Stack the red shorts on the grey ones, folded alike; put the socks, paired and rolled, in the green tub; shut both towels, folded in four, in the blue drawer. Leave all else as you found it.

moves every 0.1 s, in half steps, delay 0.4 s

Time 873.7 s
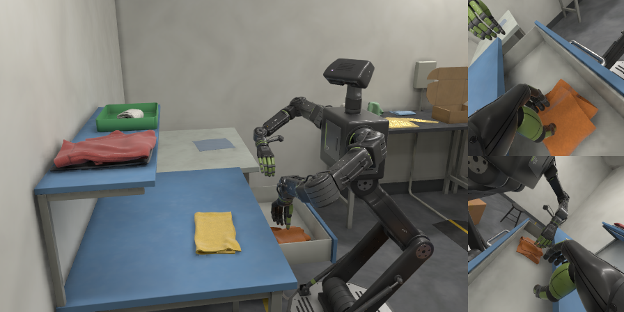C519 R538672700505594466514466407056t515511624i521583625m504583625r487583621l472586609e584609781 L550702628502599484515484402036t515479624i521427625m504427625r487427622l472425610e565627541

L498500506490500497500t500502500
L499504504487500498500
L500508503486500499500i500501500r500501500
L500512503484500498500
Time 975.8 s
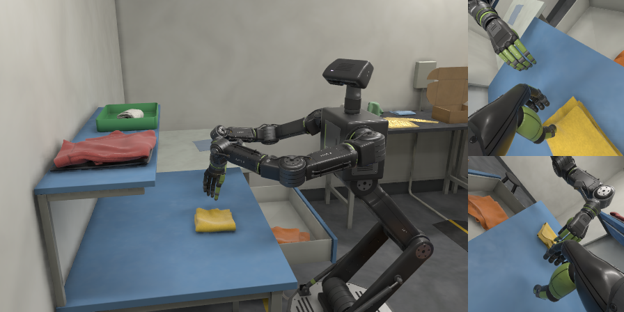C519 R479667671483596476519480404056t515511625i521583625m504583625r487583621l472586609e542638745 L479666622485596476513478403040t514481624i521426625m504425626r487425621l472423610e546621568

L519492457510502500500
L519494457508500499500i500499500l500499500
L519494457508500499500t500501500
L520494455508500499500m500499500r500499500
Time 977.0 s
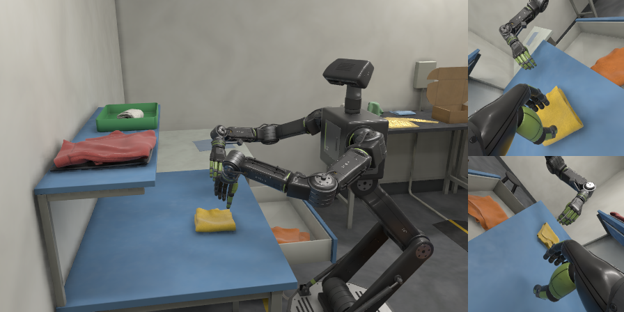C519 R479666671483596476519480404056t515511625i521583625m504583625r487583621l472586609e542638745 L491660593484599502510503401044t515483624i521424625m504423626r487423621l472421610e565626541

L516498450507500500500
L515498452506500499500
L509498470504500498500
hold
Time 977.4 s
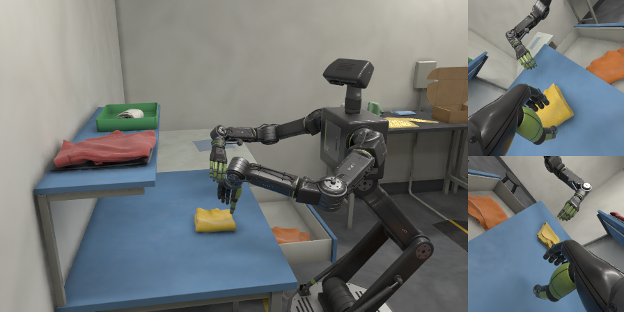C519 R480667671483596477519480404056t515511625i521583625m504583625r487583621l472586609e542638745 L494660583485599507509509401045t515483624i521423625m504423626r487422621l472420610e571627536

hold
hold
hold
hold
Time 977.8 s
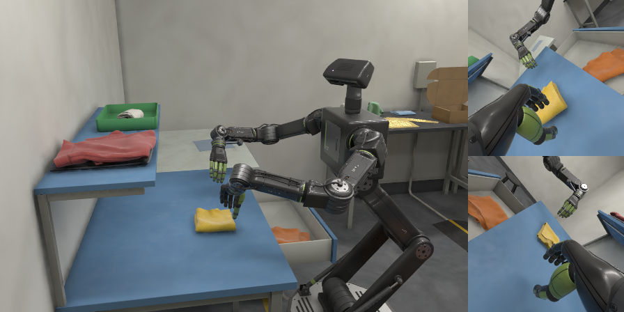C519 R480666671483596477519480404056t515511625i521583625m504583625r487583621l472586609e542638745 L497660574485598512509514401046t515484624i521422625m504423626r487422621l472420610e575628533

L502498501
L500498503
hold
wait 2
R499500470502502501500t500498500i500502500m500502500r500502500l500502500
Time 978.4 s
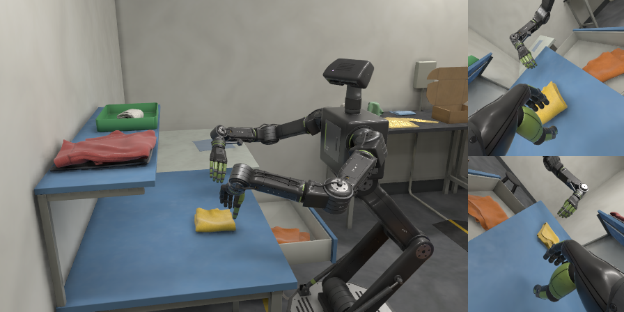C519 R480666671483596477519480404056t515511625i521583625m504583625r487583621l472586609e542638745 L496660574485598512509513401046t515484624i521422625m504423626r487422621l472420610e575627533

R499502440503504500500t500496500i500503500m500503500r500503500l500503500
R499504426504504498500i500503500
R498504427504504501500t500496500i500504500m500503500r500503500l501501500
R499506430504504501500l501502500
R498504432503504500500t500497500i500503500m500503500r500503500l500502499
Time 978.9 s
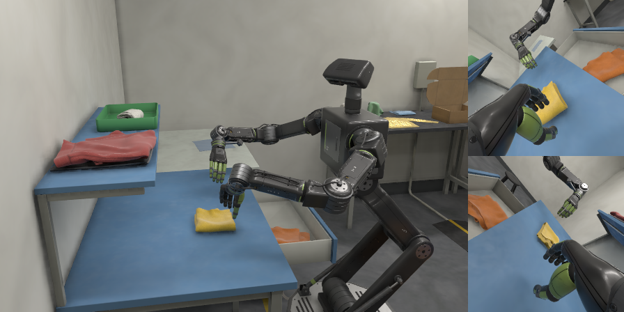C519 R479667668483596477518480404057t515511625i521583625m504583625r487584621l472586609e541638743 L496660574485598512509513401046t515484624i521422625m504423626r487422621l472420610e574627533

R497506429
R497506426500502500500t500498500i500502500m500503500r500502500l500502499
R496506423500502500500
R496508423500502500500t500498500i500502500r500502500l499505498
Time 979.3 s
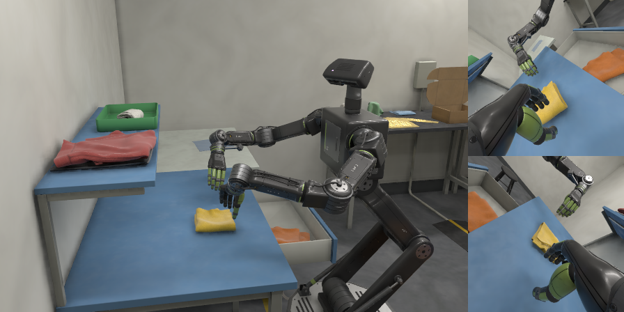C519 R479668652483597481515483403065t515506625i521587625m504587625r487587621l472589609e536638733 L496660574485598512509513401046t515484624i521422625m504423626r487422621l472420610e574627533

R498510427500502500500
R499512433t500498500m500501500r500502500l499505498
R501524447500502500500
R502530462
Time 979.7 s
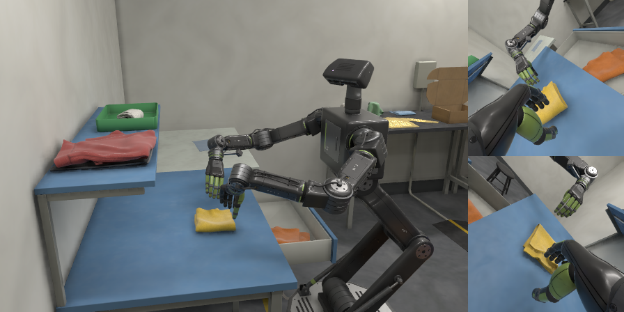C519 R477670636484597482514484402070t515504625i521590626m504590625r487590621l473588610e532638720 L496660574485598512509513401046t515484624i521422625m504423626r487422621l472420610e574627533

R503522482
hold
R503498502
hold
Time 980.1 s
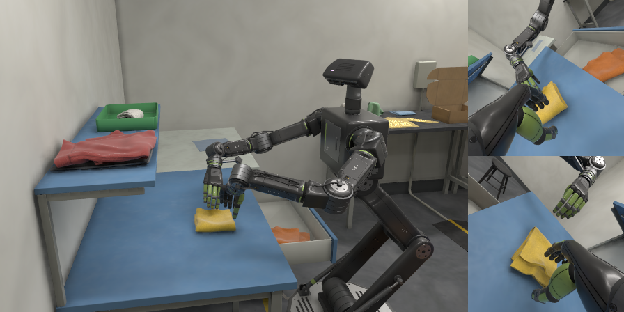C519 R477674621485597483512484402073t515503625i521591626m504591625r487591621l473589609e530637707 L496660574485598512509513401046t515484624i521422625m504423626r487422621l472420610e574627533

hold
R500502503t500505500i500497500m500498500
R500506503t500501500i500499500m500499500r500499500l499503499
R502506501498500499500t501507500i500496500m500497500
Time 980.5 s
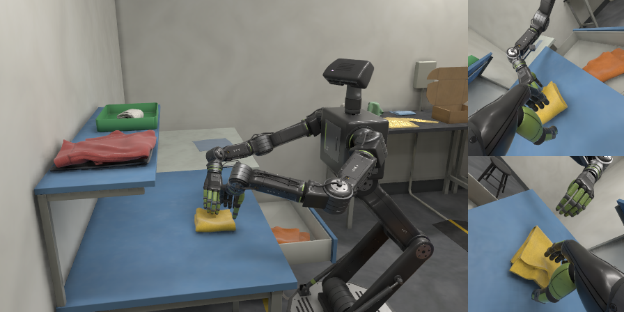C519 R477677618485597483512484402073t515502625i521591626m504591625r487592621l473589609e530639705 L496660574485598512509513401046t515484624i521422625m504423626r487422621l472420610e574627533

R503506502t500499500i499500500m500499500r500498500l499502499
R503508502t500499500
R502508501i500501500m500501500
hold
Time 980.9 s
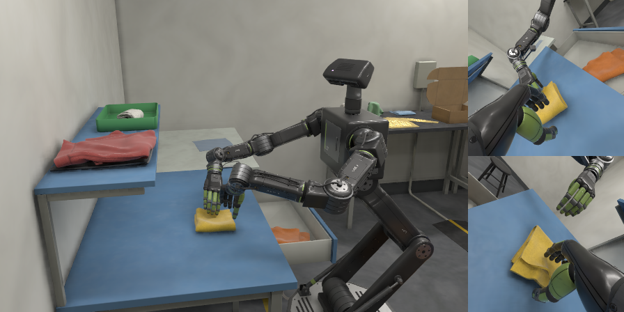C519 R477678618484597483512484402070t515504625i521589625m504590625r487592621l473589609e530639705 L496660574485598512509514401046t515484624i521422625m504423626r487422621l472420610e574627533

hold
R503498502
hold
hold
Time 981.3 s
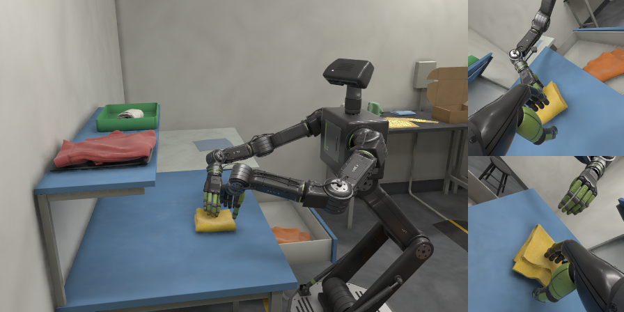C519 R477680618485597482512484402069t515505625i520589626m504589625r487590621l473588610e531640704 L496660574485598512509513401046t515484624i521422625m504423626r487422621l472420610e574627533

hold
R503496502
R505496504
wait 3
R500500503
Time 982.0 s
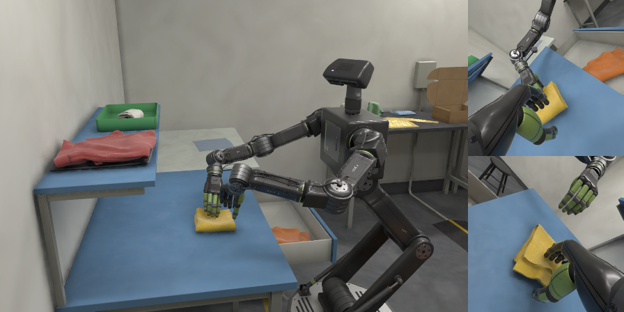C519 R477680618485597482512484402069t515504625i521589626m504589625r487590621l473588610e531640704 L496660574485598512509514401046t515484624i521422625m504423626r487422621l472420610e574627533

R502502501
hold
hold
R502498504
hold
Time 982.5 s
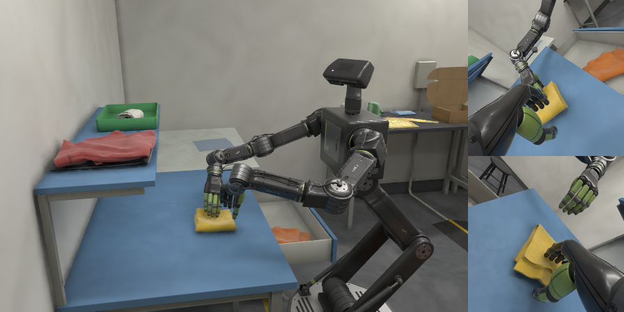C519 R477681618485597482512484402070t515504625i521589626m504589625r487590621l473588610e531640705 L496660574485598512509513401046t515484624i521422625m504423626r487422621l472420610e574627533

hold
R502500501
R502504501
hold
hold
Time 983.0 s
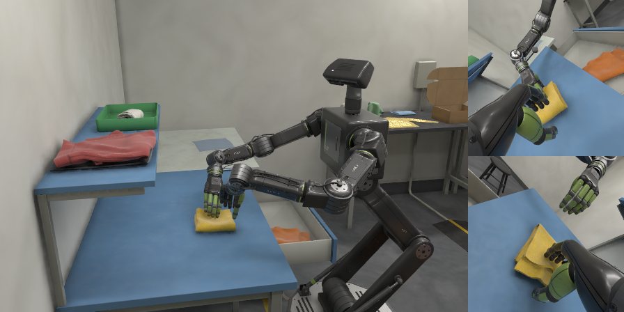C519 R477681618485597482512484402070t515504625i521589625m504589625r487590621l473588610e531640705 L496660574485598512509513401046t515484624i521422625m504423626r487422621l472420610e574627533

hold
R503500502i500501500
R503504502
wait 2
R500502500t501503500i500498500m500499500r500494500l499498500
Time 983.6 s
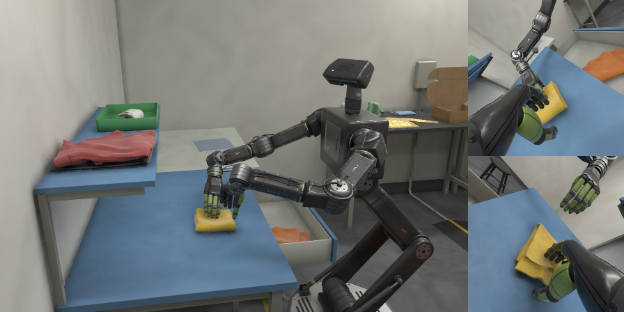C519 R477682618485597482512484402070t515504625i521589625m504589625r487590621l473588610e531641705 L496660574485598512509513401046t515484624i521422625m504423626r487422621l472420610e574627533

R502502497t501515500i500492500m500495500l499498500
R504502495497500500500t502530497i500485500m500491500l500499499
R502502494t502535494i500481499m500489499r500497500l500500499
R502500497497498500500t503536488i500476496m501484498r500492500l499495498
R503500500497498500500t499485502i500501500m500497501r500496500l499499498
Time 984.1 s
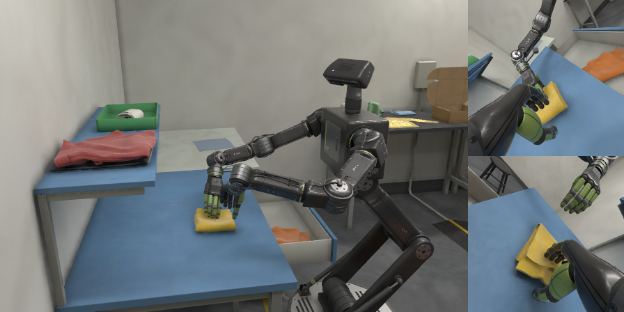C519 R477682618485597482512484402070t515504625i521589625m504589625r487589621l473587610e531641704 L496660574485598512509513401046t515484624i521422625m504423626r487422621l472420610e574628533

R503502500497500500500t498471504m500502501l499502498
R501502498497500500500t497465506i500509501m500503501r500499500l500501499
Rt499487501i500505500m500501500l500499500
R502502497498500499500t500501500i500502500r500495500l500495500
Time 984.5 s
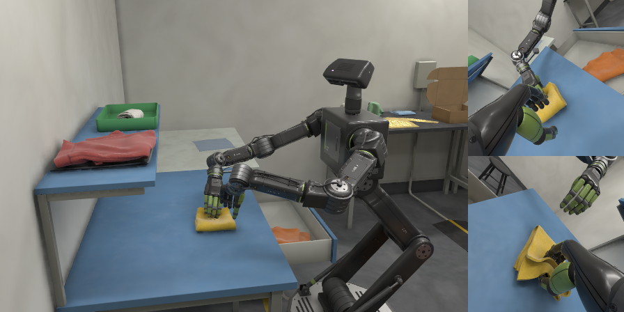C519 R478682616485597480512482402020t517539620i521572625m504577624r487582621l473581611e531641703 L496660574485598512509514401046t515484624i521422625m504423626r487422621l472420610e574628533

R502502497496500499500t502519497i500492499m500497499r500494500l500494500
R502504497496498499500t503536491i500483497m500492498
R502502497496498499500t505546483i500476494m500489497
R503500500496500499500t504535485i499478494m500488497r500496500l500497500
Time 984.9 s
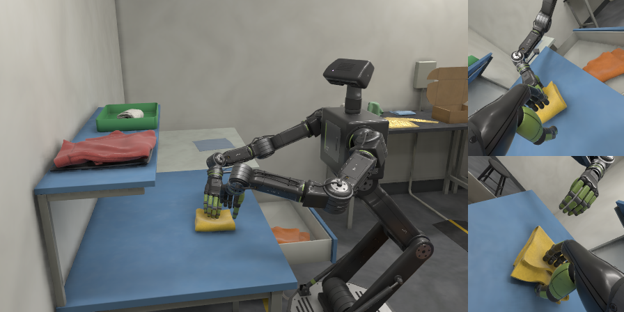C519 R478682615485596478513480403050t514512624i521578625m504577625r487579622l473580609e531642703 L496660574485598512509513401046t515484624i521422625m504423626r487422621l472420610e574627533

R503500500496500499500t502519492i499483495m500491498r500494500l500494500
R503500500496498499500t501511497i499486497m500493500r500493500l500493500
Rt501505499i500489498m500495500r500494500l500494500
Rt500499502i501491499m500496500r500495500l500495500
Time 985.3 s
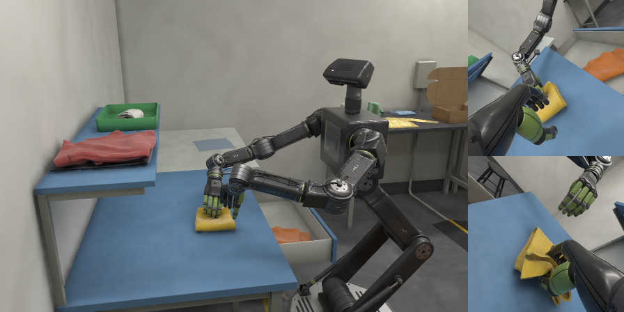C519 R478682614486596475513477404011t517542618i521566623m504570623r487573622l473574609e532643702 L496660574485598512509514401046t515484624i521422625m504423626r487422621l472420610e574628533

Rt499496502i501493499m500497500r500496500l500496500
Rt499494503i500495499r500497500
Rt499495502i500497500r500497500l500498500
Rt499495502i500498500
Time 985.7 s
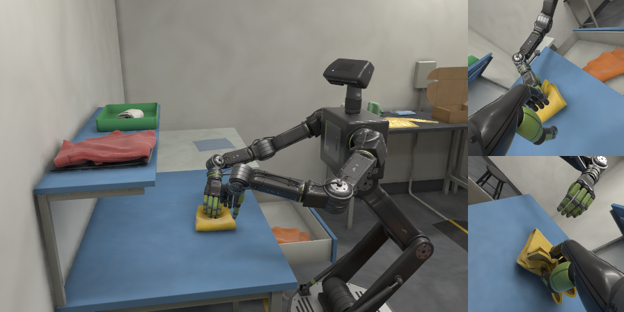C519 R478682613486595472514474404007t517545619i520566624m504567624r487566622l473567609e532643702 L496660574485598512509513401046t515484624i521422625m504423626r487422621l472420610e574627533

Rt499495501i500499500m500500501l500499500
Rt500496501l500499500
Rr500499500
Rt500498501
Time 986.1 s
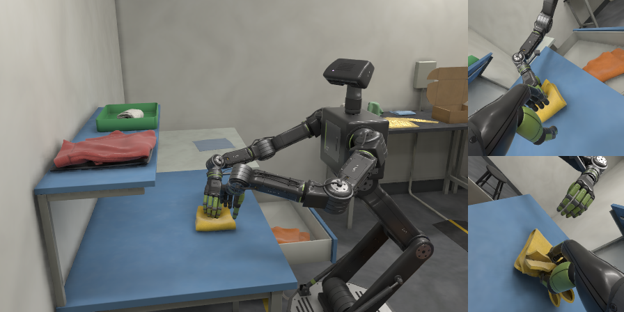C519 R478682613486595472514474405011t516538622i521564625m504565624r487562622l472563609e532643702 L496660574485598512509514401046t515484624i521422625m504423626r487422621l472420610e574627533

Rt500498501
hold
Ri500500501
Rt500499500
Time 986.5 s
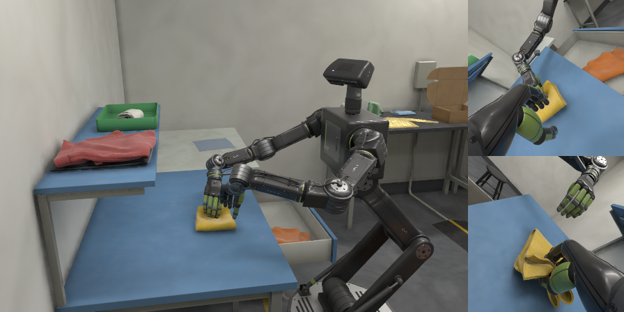C519 R478682613486595472514474405017t515532624i521564625m504565625r487560622l472562609e532643702 L496660574485598512509513401046t515484624i521422625m504423626r487422621l472420610e574627533

hold
R502498501t500498500i500501500m500501500r500503500l500503500
R503498500i501500500m500499500
R502496497r500504500l500504500
Rt501503500i500498500r500497500l500497500
R503496500502502501500t501511497i500495498m500498499
R503496500504502501500t502518494i499491497m500496498
R503494500504500501500t502518494i499490497r500498500l500498500
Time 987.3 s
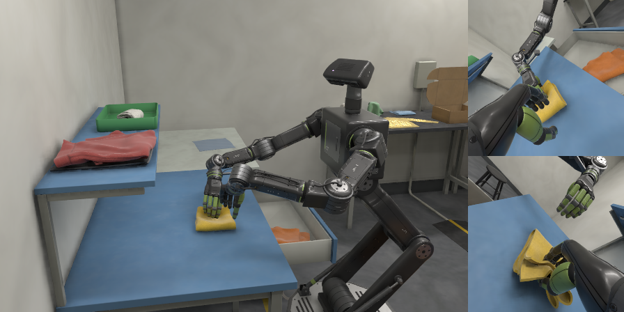C519 R478682613486595472514474404019t515530624i521564625m504565625r487562622l472564609e532643702 L496660574485598512509513401046t515484624i521422625m504423626r487422621l472420610e574628533

R503496500504500501500
R503496500504502501500
R502494501m501496499r500498500l500499500
R502494501502500501500
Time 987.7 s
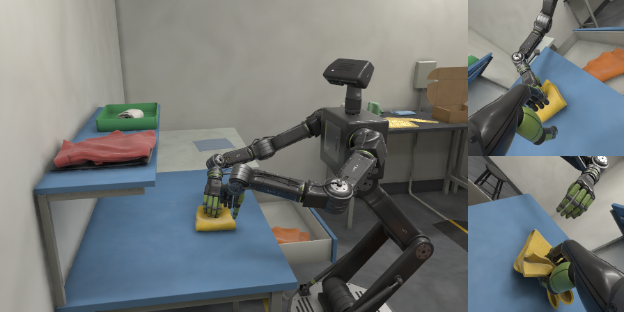C519 R478681612486595474513475404010t515536622i521561624m504563624r487560622l472562609e532642702 L496660574485598512509513401046t515484624i521422625m504423626r487422621l472420610e574627533

Rt502513495i500491497
R502496501m500496499l500499500
hold
Rt501514495
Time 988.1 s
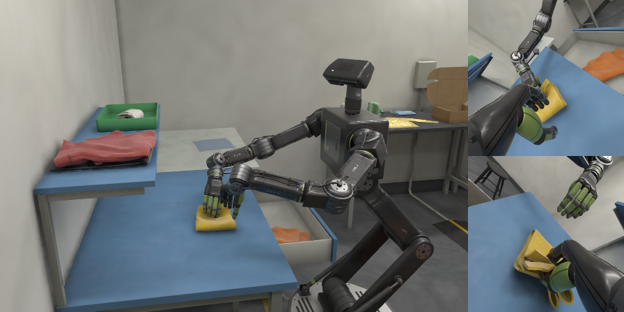C519 R478681612486596476512478403008t515538622i520560625m504562624r487559622l472561609e531641701 L496660574485598512509513401046t515484624i521422625m504423626r487422621l472420610e574627533

hold
R502490501m500496499
R501478498498500499500r500498499l500499500
R504470495497500498500
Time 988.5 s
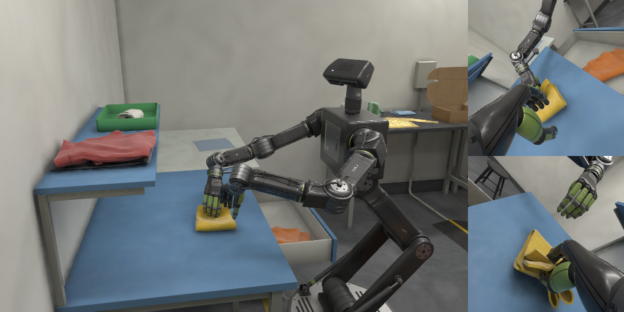C519 R478680612485596477513479403008t515538622i521560625m504562624r487558622l472559609e531641701 L496660574485598512509513401046t515484624i521422625m504423626r487422621l472420610e574627533

R505468494495498496500i500490497
R503468492
R503468490m500495498
R505470489501500498500t501515495
R507472487504502498500
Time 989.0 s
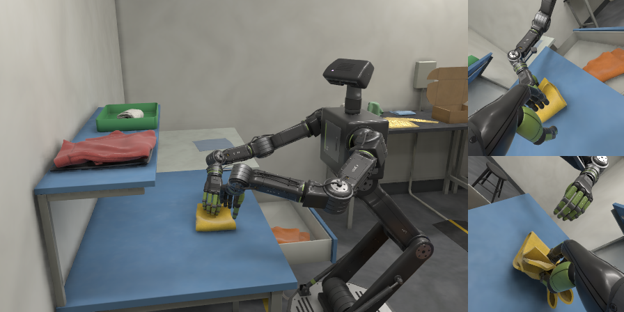C519 R478677611486596476512478403008t515538622i521560625m504562625r487557622l472558609e531640701 L496660574485598512509513401046t515484624i521422625m504423626r487422621l472420610e574627533

R508470486
R509470484503500500500l500499500
R505478489r501498500
R504488495
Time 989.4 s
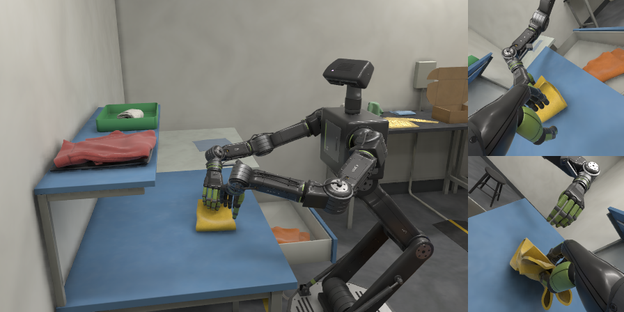C519 R479671609488596475513476404007t516538623i521559625m504561625r487557621l472558609e529637699 L496660574485598512509513401046t515484624i521422625m504423626r487422621l472420610e574627533

hold
Rr500499500
hold
hold
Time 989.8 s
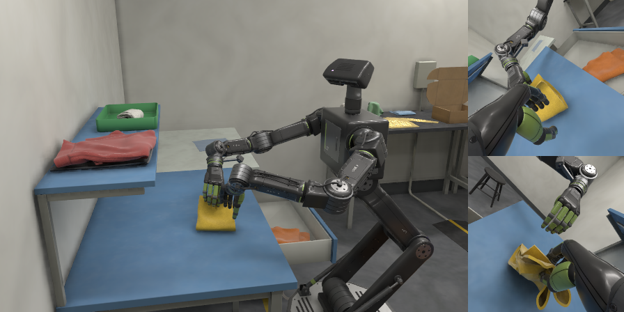C519 R480665605488597477512479403007t516538623i521560625m504561625r487557621l472558609e528633696 L496660574485598512509513401046t515484624i521422625m504423626r487422621l472420610e574627533

R506470499503500500500
R509444494504500498500
R514438495504500498500
R516448504505500496500
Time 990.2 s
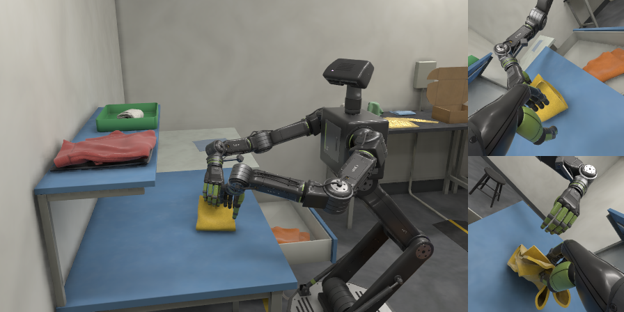C519 R480665605488597477512479403007t516538623i521560625m504561625r487556622l472557609e528633696 L496660574485598512509513401046t515484624i521422625m504423626r487422621l472420610e574627533

R523456519
R531462532501498496500
R534470545501498496500
R535476547501498496500
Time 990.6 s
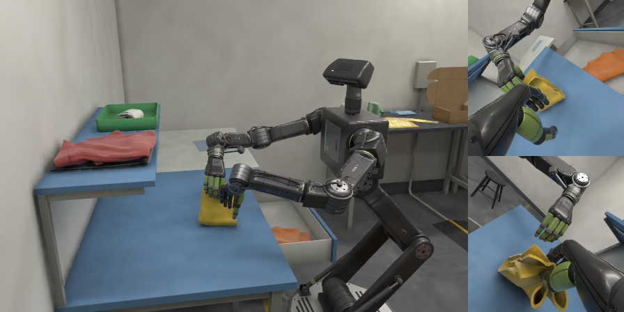C519 R482655604490598480512482402007t516538623i521560625m504561625r487556622l472557609e527627695 L496660574485598512509514401046t515484624i521422625m504423626r487422621l472420610e574627533

R525486530
Rt501515494
hold
hold
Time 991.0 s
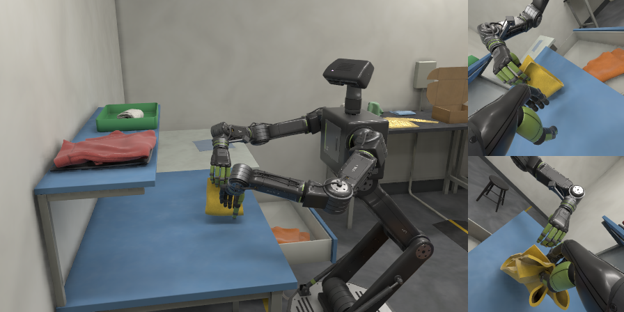C519 R488648611492598482512483402007t516538623i521560625m504561625r487556622l472557609e526625703 L496660574485598512509514401046t515484624i521422625m504423626r487422621l472420610e574627533

R502498504
hold
hold
hold
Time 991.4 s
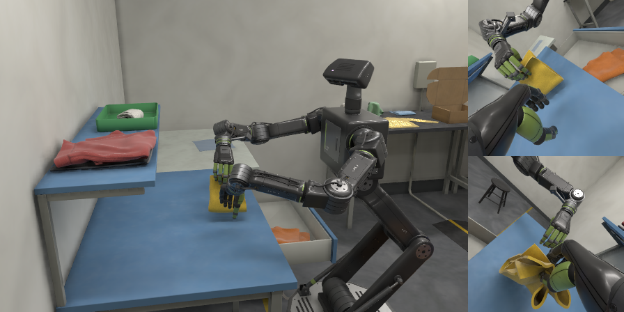C519 R490647613494598482512483402007t516538623i521560625m504561625r487556622l472557609e526626707 L496660574485598512509514401046t515484624i521422625m504423626r487422621l472420610e574628533

hold
hold
hold
hold
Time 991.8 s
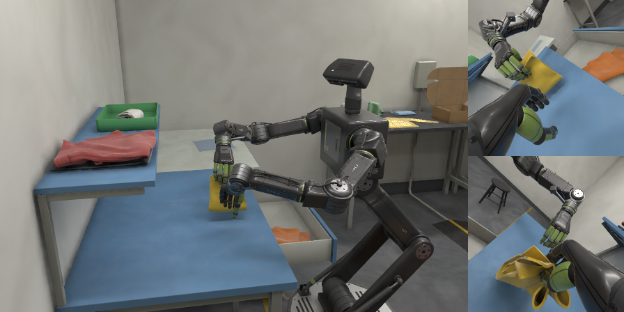C519 R490647614494598482512482402007t516538623i521560625m504561625r487556622l472557609e526626707 L496660574485598512509513401046t515484624i521422625m504423626r487422621l472420610e574627533

hold
hold
hold
hold
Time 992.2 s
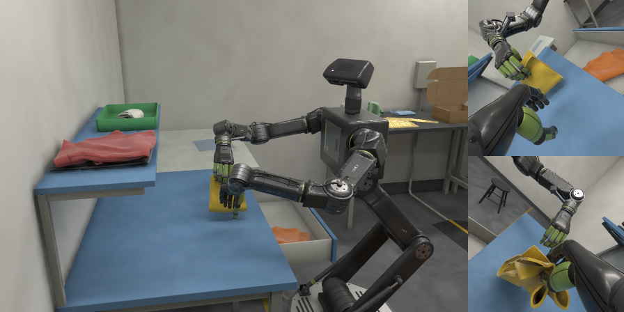C519 R490647614494598482513483402007t516538623i521560625m504561625r487556622l472557609e526626707 L496660574485598512509513401046t515484624i521422625m504423626r487422621l472420610e574627533

hold
hold
hold
hold
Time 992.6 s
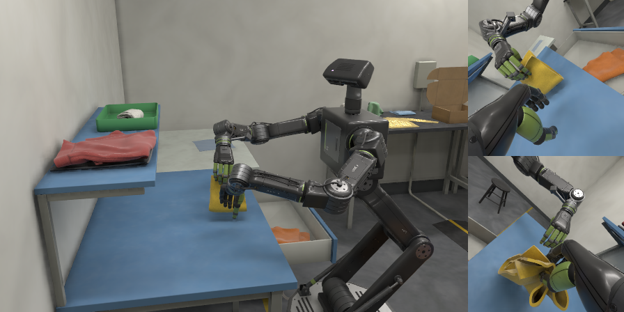C519 R490647614494598482513483402007t516538623i521560625m504561625r487556622l472557609e526626707 L496660574485598512509513401046t515484624i521422625m504423626r487422621l472420610e574627533

hold
hold
hold
hold
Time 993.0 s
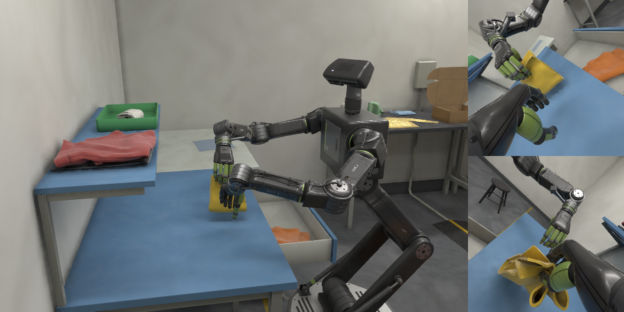C519 R490647614494598482513483402007t516538623i521560625m504561625r487556622l472557609e526626707 L496660574485598512509513401046t515484624i521422625m504423626r487422621l472420610e574627533

R514496522 L520492497
R527496544498500499500 L537490490500500497500
R534496552 L545490496e531492478
R534496552500498497500 L544494507501500496500
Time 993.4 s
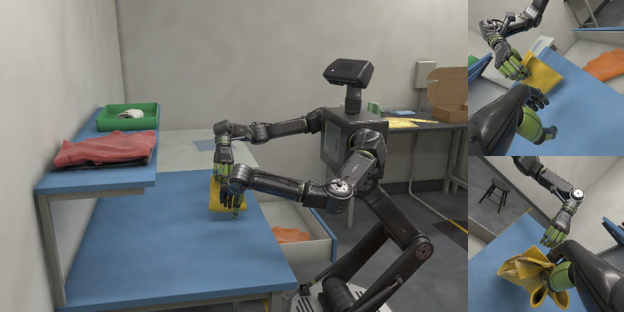C519 R490647614494598482513483402007t516538623i521560625m504561625r487556622l472557609e526626707 L496660574485598512509513401046t515484624i521422625m504423626r487422621l472420610e574627533

R534496549 L545498510
R533498546500498497500 L543502512502498497500
R533498546498500496500 L545500513502498497500
R535498547 L547502514501500496500
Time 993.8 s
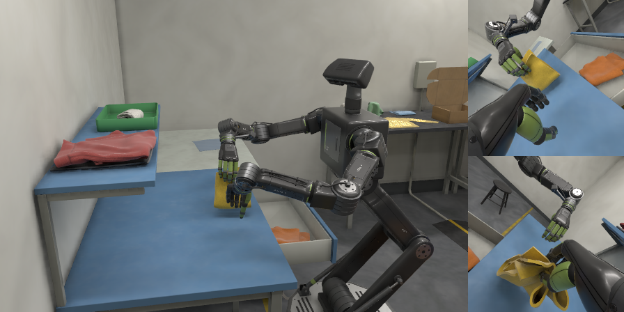C519 R495647622494598481512482402007t516538623i521560625m504561625r487556622l472557609e528628715 L504659573487598512509513401046t515484624i521422625m504423626r487422621l472420610e580627529

R537496549500498497500 L543500516500500497500
R538498547500498497500 L542502518500498497500
R536498546500498497500 L542502518501498496500
R536498543 L540502516
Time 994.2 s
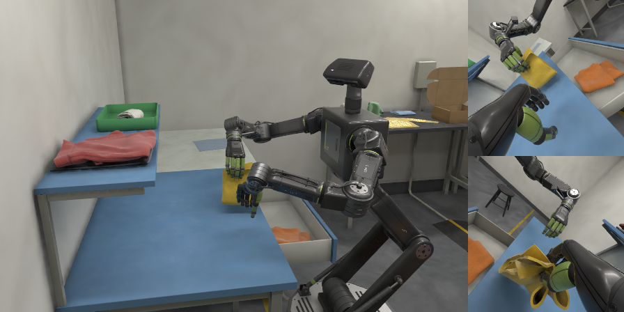C519 R502647632496598480512481403007t516538623i521560625m504561625r487556622l472557609e531630727 L513659575489599513511514402046t515484624i521422625m504423626r487422621l472420610e587627525

R537498544500500497500 L538502520
R538498542498500496500 L538502525501500498500
R540498544 L538502530501500496500
R542498545500498497500 L537504531e515492493
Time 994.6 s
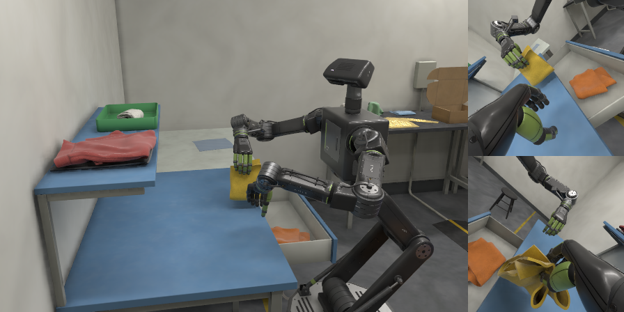C519 R510647642498598480513480403007t516538623i521560625m504561625r487556622l472557609e535631737 L522660578492599513512514402046t515484624i521422625m504423626r487422621l472420610e594626522

R543500543500498497500 L534506532
R544498544500498497500 L534504532501498498500
R547500544 L533506533
R546500543500500497500 L530506537500500497500
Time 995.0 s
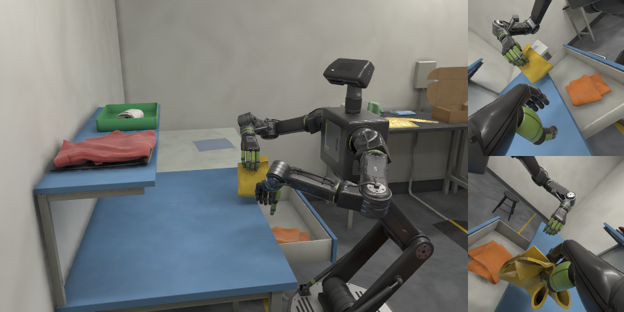C519 R519647651499598478513479403007t516538623i521560625m504561625r487556622l472557609e542632747 L530661584494599513513514402046t515484624i521422625m504423626r487422621l472420610e599626521

R545502540498498496500 L529506538500500497500
R544502539 L527508537501500498500
R541504535 L524510535501500498500
R538504530498500499500 L523510534
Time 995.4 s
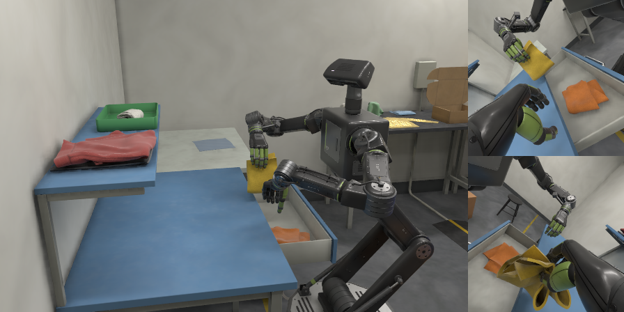C519 R528647661501598478514478403007t516538623i521560625m504561625r487556622l472557609e550631758 L537663591494599513514514402046t515484624i521422625m504423626r487422621l472420610e602625520

R536510529497500498500 L523512534501500498500
R533516526497500498500 L521514535
R532530523497498498500 L517516537501500498500
R530544519494498498500i499489496 L516518536
